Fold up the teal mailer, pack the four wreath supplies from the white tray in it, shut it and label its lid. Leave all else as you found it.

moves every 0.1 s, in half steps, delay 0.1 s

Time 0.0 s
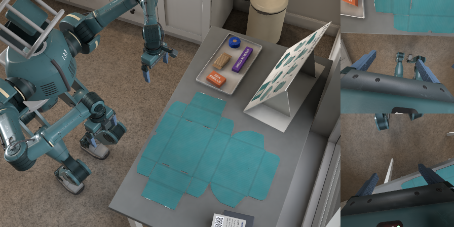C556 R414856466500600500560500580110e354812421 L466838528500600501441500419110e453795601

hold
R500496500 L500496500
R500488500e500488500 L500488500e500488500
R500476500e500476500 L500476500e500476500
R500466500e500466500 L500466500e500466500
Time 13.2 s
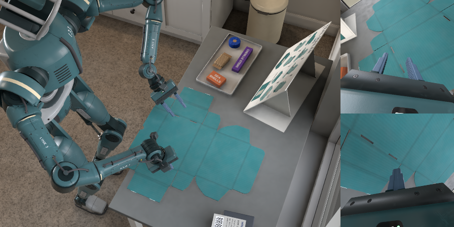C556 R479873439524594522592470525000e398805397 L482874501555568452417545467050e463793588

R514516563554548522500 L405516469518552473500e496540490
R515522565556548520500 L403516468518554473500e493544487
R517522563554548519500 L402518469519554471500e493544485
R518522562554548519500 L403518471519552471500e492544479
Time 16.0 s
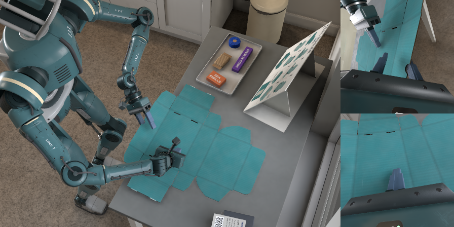C556 R486882461532570564590499457000e399823408 L457876483540565436436570531051e447826591

L518494493510500524460
L522492491519500541460
L520496491524500550460
L513500493525498555500
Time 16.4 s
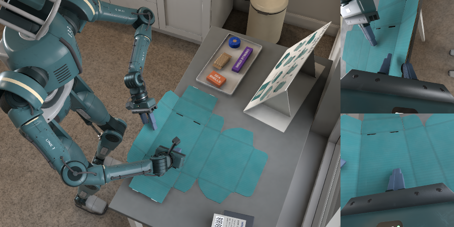C556 R486882460531570564590499457000e399822408 L460876482517583447418542539017e453819587

L511500494527498553500
L510498496524500550500
L503500497521500545500
L497498500516500535500
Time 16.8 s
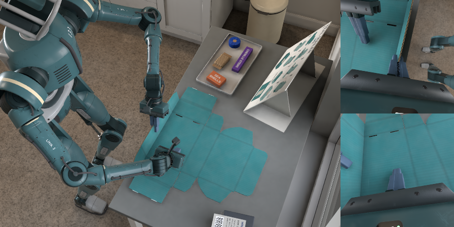C556 R486883461530570564590500457000e399823408 L462876481491591460410510543003e459813577

L494498503509500520500
R495498485 L492500503
R484464462
R462434456499500499500 L489502506
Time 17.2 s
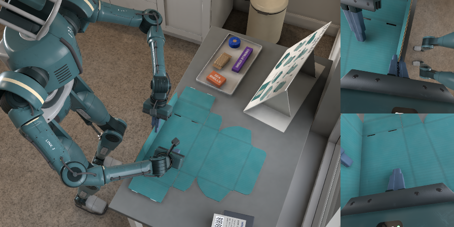C556 R483878456531571564590500457000e397821405 L461876481484591463410501543003e460813575

R427436469501498499500 L475500512500498503500
R401450485501496499500 L462502516
R391456489503496500500e411464440 L459500516500498503500
R391460492504496498500e410460447 L459500516500496503500
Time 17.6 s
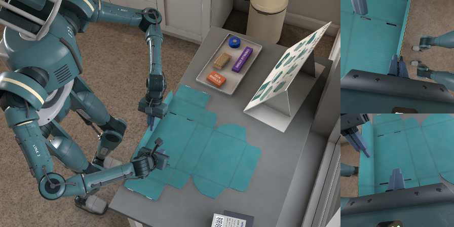C556 R462867452530570565591499459000e380814391 L454876484484591463409501541003e459813578

R390464494504494498500 L459500516
R385472498506494500500 L458502518500498503500
R385484501506498500500 L458502518500498503500
R384496505507500498500 L465500513500498503500
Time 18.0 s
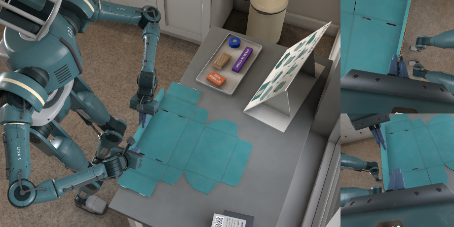C556 R441862452529568567592499460000e359805383 L446876487485591462408501540003e457814583

R384500505507498498500 L482500507500498503500
R404500505504498498500
R448500502
hold
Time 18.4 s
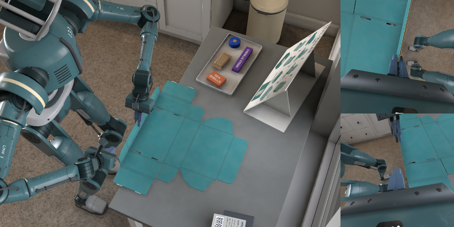C556 R421862452530565569592499460000e344796381 L444876488485591463408501539003e457815583

hold
R501500501
hold
R503514503503500500500
